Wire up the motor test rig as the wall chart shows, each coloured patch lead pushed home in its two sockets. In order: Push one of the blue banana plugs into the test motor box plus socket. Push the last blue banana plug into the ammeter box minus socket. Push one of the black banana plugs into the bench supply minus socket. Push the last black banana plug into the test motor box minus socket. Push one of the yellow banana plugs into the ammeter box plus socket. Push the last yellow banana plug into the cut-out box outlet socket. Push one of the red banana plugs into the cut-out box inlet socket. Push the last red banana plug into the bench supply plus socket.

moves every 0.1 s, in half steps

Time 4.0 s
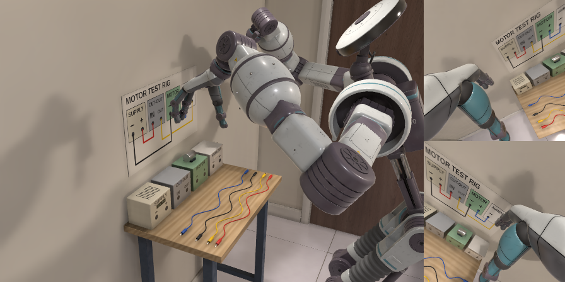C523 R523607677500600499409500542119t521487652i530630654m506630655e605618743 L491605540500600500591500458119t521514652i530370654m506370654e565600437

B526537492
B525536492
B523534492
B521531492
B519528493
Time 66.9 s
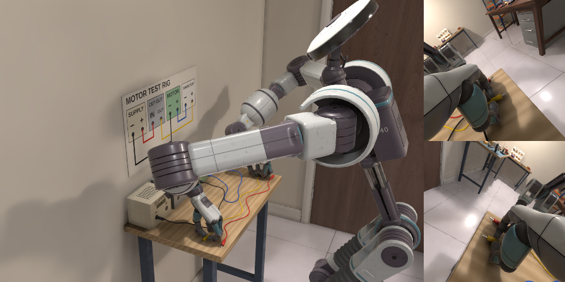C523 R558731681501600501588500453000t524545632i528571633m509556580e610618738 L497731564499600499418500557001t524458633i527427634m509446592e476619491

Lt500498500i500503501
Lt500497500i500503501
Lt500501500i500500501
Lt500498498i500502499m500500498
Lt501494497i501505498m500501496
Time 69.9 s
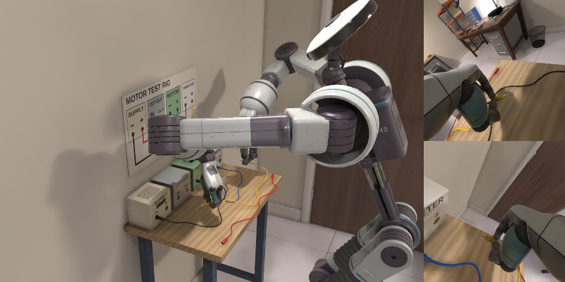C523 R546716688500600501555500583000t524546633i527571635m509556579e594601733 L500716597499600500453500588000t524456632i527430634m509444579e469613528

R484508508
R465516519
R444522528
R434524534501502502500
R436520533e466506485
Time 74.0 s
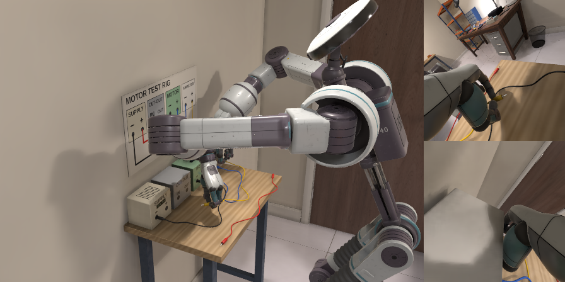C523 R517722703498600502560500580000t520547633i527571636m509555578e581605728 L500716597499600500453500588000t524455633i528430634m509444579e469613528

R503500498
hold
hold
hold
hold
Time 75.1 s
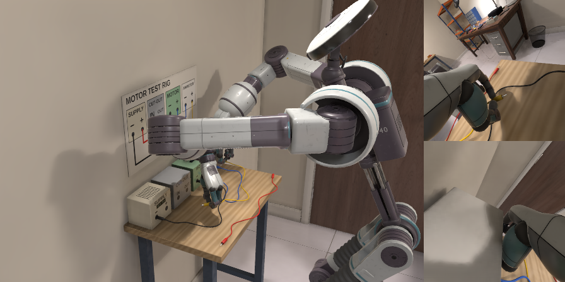C523 R518722703499600501560500580000t522546633i527570636m509555578e581604727 L500716597499600500453500588000t524455633i528430634m509444579e469613528

R501502502t500499500i500501500
hold
R500500500t500499500i500501500
Ri500501500
Rt500495500i499505500m500500501
Rt502490501i499510499m500499507
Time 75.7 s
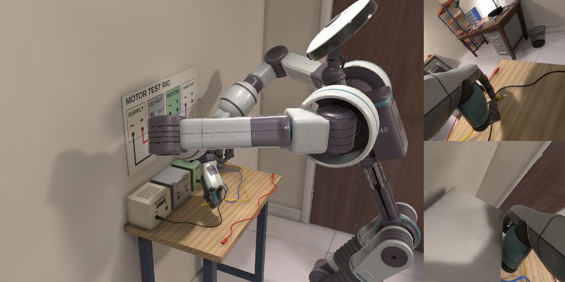C523 R518722703499600501560499580000t521543633i527573636m509555579e581604727 L500716597499600500453500588000t524455633i528430634m509444579e469613528

Rt503488500m500498509 Lt503493497
Rt503490500m500499509
Rt503493500i500501500m500500507
Rt502497500m500501505
Rt501499498
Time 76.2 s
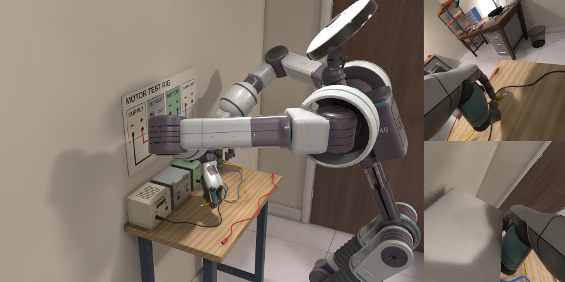C523 R518722703499600501560500580018t525530633i526581635m509554591e581604728 L500716597499600500453500588000t526456633i528430634m509444579e469613528

Rt501501498
Rt500502499
Rt500503499
Rt500503500
hold
Rt500502500
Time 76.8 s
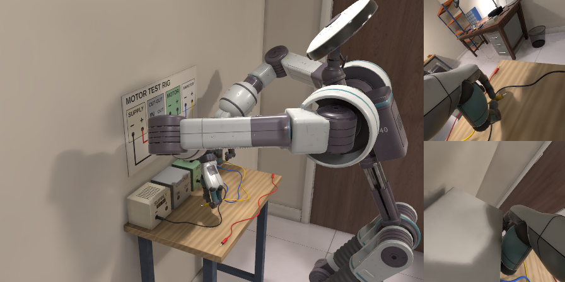C523 R518722703499600501560500580013t525535631i526581635m509555592e581604728 L500716597499600500453500588000t526456633i528430634m509444579e469613528

hold
Rt500501501
Rt499500502
R502496499t499499502
R505486497
R516474492
R530462484t500501500
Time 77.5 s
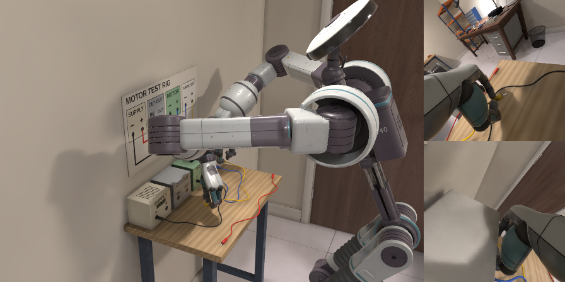C523 R519719702499600501560499580013t524535633i526581635m509555592e583603728 L500716597499600500453500588000t526456633i528430634m509444579e469613528

R547458476
R561464469
R563476468e529484512
R555486471
R537492480
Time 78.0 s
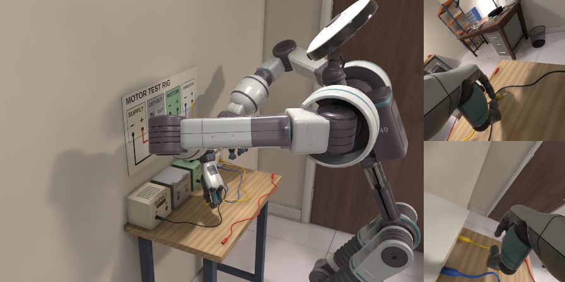C523 R534711695499600502560500580012t524536633i526581635m509555592e591598732 L500716597499600500453500588000t526456633i528430634m509444579e469613528

hold
hold
hold
hold
hold
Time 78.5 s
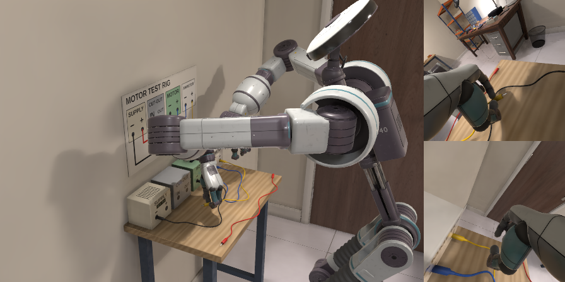C523 R536710694499600501560499580012t524536633i526581635m509555592e592598732 L500716597499600500453500588000t526456633i528430634m509444579e469613528

hold
hold
R514500493500514500500
R534500487500530500500
R547502483499544498500
R551502483499554498500e524514511 L502500503500504500500
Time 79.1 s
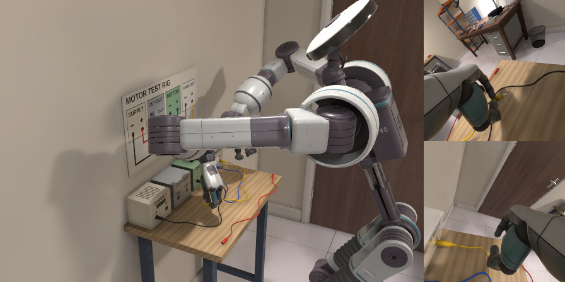C523 R543711691500600501577499563012t524536633i526581635m509555592e594600733 L500716597499600500453500588000t526456633i528430634m509444579e469613528

R548504482499560498500e527518511 L507500517500522500500
R544506483499562498500e529518512 L514500532500540500500
R542510487499562498500e536516514 L517500539500554500500
R542512487497562499500 L517498539501560502500
R540512485497562499500 L516500535501562502500e509480571
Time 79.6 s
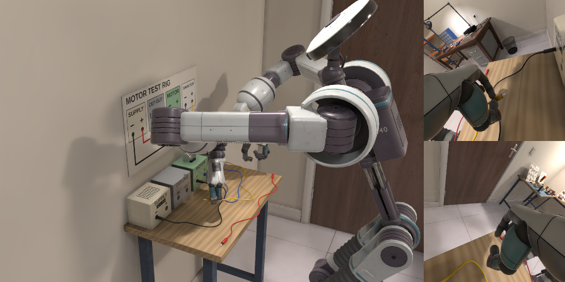C523 R554713687500600501599500513012t524536633i526581635m509555592e602604736 L503716606500600500493500600000t526456633i528430634m509444579e470612541

R542514484497562499500 L518500534501562502500e511480567
R542516484500562500500 L518498538498562501500
R545520484500560500500 L519498543498554501500
R549524484497554499500 L519500540501534502500
R551526483496546501500 L515500533
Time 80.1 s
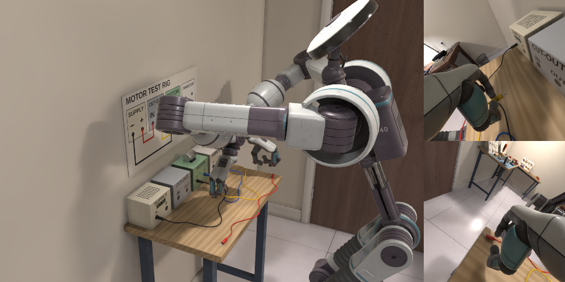C523 R566718683501600501593500462012t524536633i526581635m509555592e618610740 L508716616499600500536500593000t526456633i528430634m509444579e473608557

R542520484498530501500 L508500519
R530514487e529504504
R516508492e508498502
hold
hold
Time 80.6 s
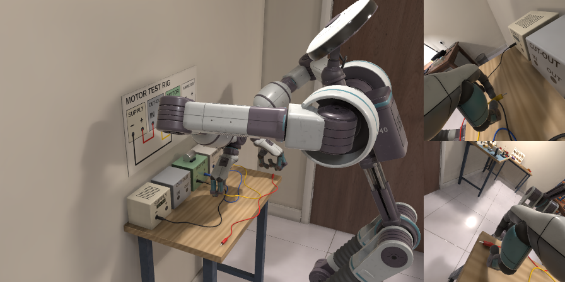C523 R571720680500600501589500454012t524536633i526581635m509555592e625611741 L508716617499600501535500594000t526456633i528430634m509444579e473609559

hold
hold
hold
R500500500 L485508510
L464516522499502498500
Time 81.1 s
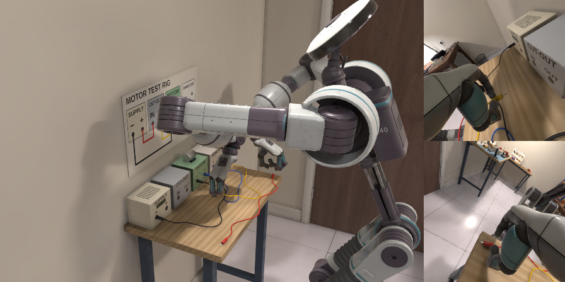C523 R572720680500600501589500454012t524536633i526581635m509555592e625611741 L507717619499600500536500593000t526456633i528430634m509444579e473609559

L445524532499504498500
L435524539500506500500e504502514
L433520537
L440512533501504502500
L457506519
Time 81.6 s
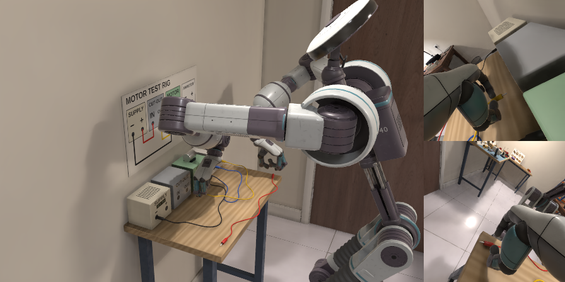C523 R572721680500600501589500454012t524536633i526581635m509555592e625611741 L491722627500600499539501592000t526456633i528430634m509444579e474611562

L472502512
L486500504
L497500502
hold
hold
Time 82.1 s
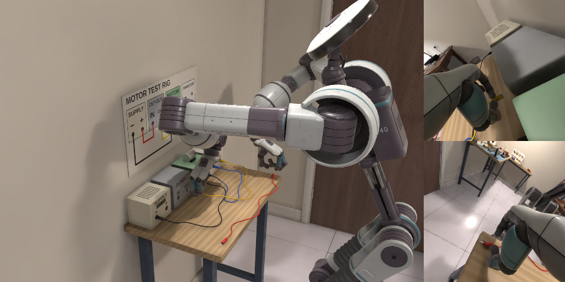C523 R572720680500600501589500454012t524536633i526581635m509555592e625611741 L488722628499600500539500592000t526456633i528430634m509444579e474611562

L491500504
L484500508
L482500509
L486500507
L489498505
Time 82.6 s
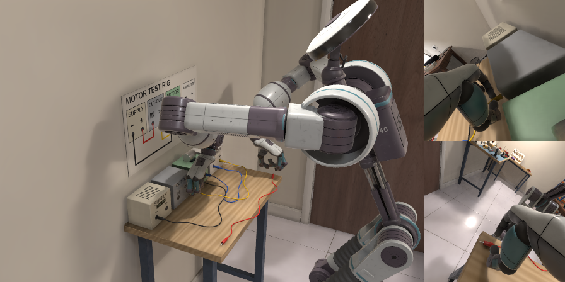C523 R572720680500600501589500454012t524536633i526581635m509555592e625611741 L485722630500600500539500592000t526456633i528430634m509444579e475611563

L492498506
L495500503
hold
hold
hold
Lt501488494i501511494m500500501
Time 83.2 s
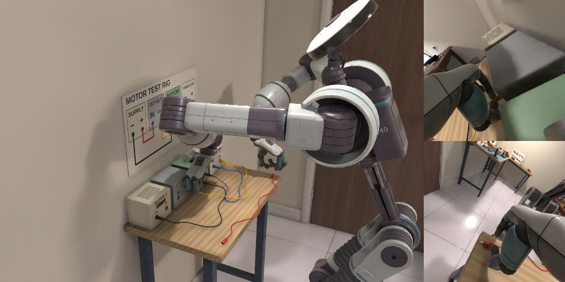C523 R572720680500600501589500454012t524536633i526581635m509555592e625611741 L484722631499600500539500592000t526456633i528430634m509444579e475611563

Lt502482491i502516491
hold
L498500501500498500500i503517491m500500499
L495500503500494500500i502518489
L490500507500490500500
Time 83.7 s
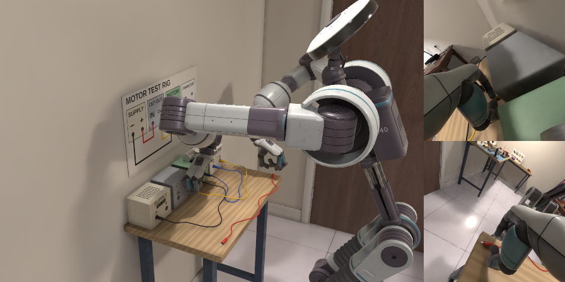C523 R572720680500600501589500454012t524536633i526581635m509555592e625611741 L483722631499600500537500593000t526454633i528430635m509444579e475611563

L482500509500486500500
L476500514500486500500
L474500515
L474500515500496500500t503483490i502518489
hold
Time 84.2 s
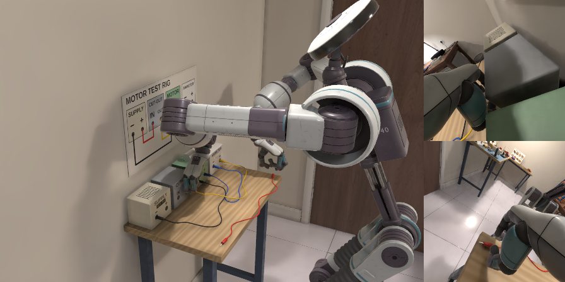C523 R572720680500600501589500454012t524536633i526581635m509555592e625611741 L480722632499600500529501596000t521453632i529429636m509445579e475613564

hold
hold
L490500507
L495500503
L501500502
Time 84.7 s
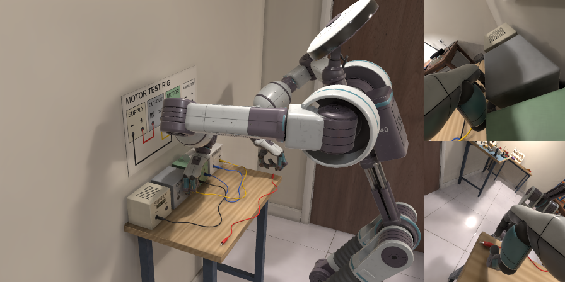C523 R572720680500600501589500454012t524536633i526581635m509555592e625611741 L480722632498600500529501596000t521453632i529430636m509445579e475612564

L504500499
hold
hold
L503500501
hold
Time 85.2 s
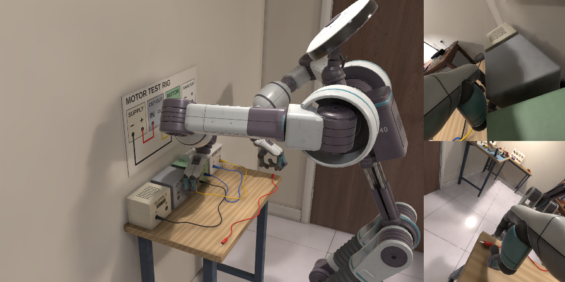C523 R572720680500600501589500454012t524536633i526581635m509555592e625611741 L481722632499600500529501596000t523453632i529430636m509445579e475613564

Lt503488493i501514492
L501502502t501496498i500505498
Lt500501500i500499500
hold
L500500500t500501500i500499500
L503492498t500501500
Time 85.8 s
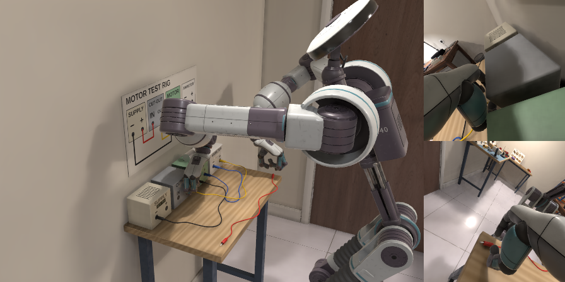C523 R572720680500600501589500454012t524536633i526581635m509555592e625611741 L481722632499600500529500596000t523454632i529428636m509445579e475613564

L511480495t500504500i500497500
L524466489t500507500i499493499m500501504e497472492
L537458480t501509500i498491499m500502508
L552460470t501506501i498494500m500502509
L563470465i498498500m500500508
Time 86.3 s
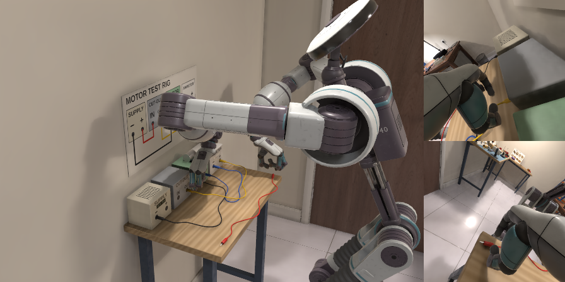C523 R572720680500600501589500454012t524536633i526581635m509555592e625611741 L489714628499600500529500596010t523463632i527419635m509447586e474607561

L558480468t501501501m500499506
L547488476
L527496487
Lm500500501
L500500500
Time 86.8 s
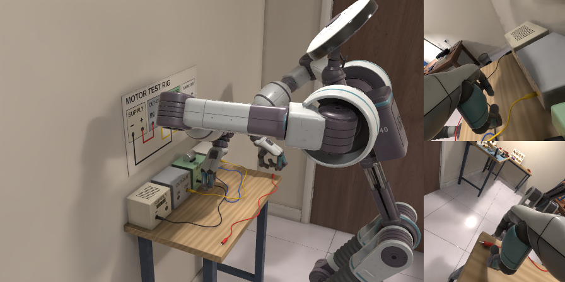C523 R572720680500600501589500454012t524536633i526581635m509555592e625611741 L499711623499600500529500596012t524464633i526419635m509446592e473606559

hold
R500500500500496500500 L501500497
R502500496500482500500 L505500482500494500500
R504500492500466500500 L508500461500486500500
R506500487500464500500 L512500439500474500500
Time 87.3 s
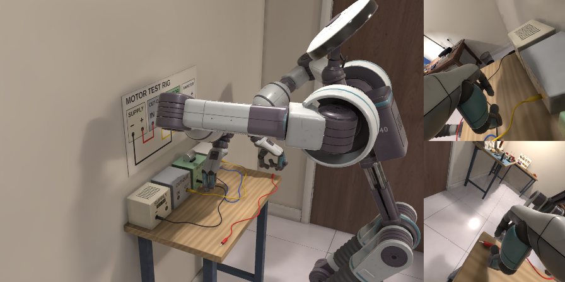C523 R572721680500600501594500466012t524536633i526581635m509555592e622611741 L500711619499600500525500597011t524464633i526419635m509446593e473606555

R506500484500474500500 L517500424500462500500e486504432
R505500489502486499500 L522500411499450498500e486506418
L523502405499442498500e487512401
L522508406499438498500e489516394
L522512411499436498500e495516392
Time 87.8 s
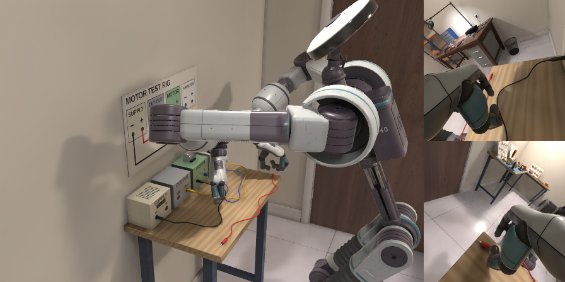C523 R573721678500600501598500478012t524536633i526581635m509555592e618611740 L505711597499600500480500598011t524464633i526419635m509446593e469608533

L522516411499436498500
L522520411499436498500
L522526406501438497500
L522526403501442497500
L520524412499454498500
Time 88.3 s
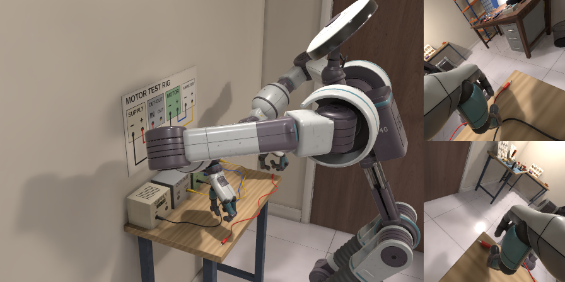C523 R573721678500600501597500478012t524536633i526581635m509555592e618611740 L511717573499600500431499572011t524464633i526419635m509446593e473614500

L519520427499468498500e525506411
L513516448499484498500
L508512466
L505506482
R500500500
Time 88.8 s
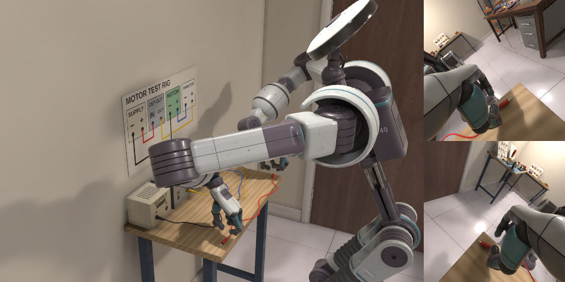C523 R573721678500600501597500478012t524536633i526581635m509555592e618611740 L514721560500600500421500561011t524464633i526419635m509446593e477615486

L499500498500500500500
hold
R500502500t500501500i500498500 L498502501500498500500t500499500i500502500
R500512500t500501499i500498499 L497512499500492500500t500498499i500502499
R500526500498502501500t500504498i500496498m500500498 L496524498500484500500t500499500i500501500
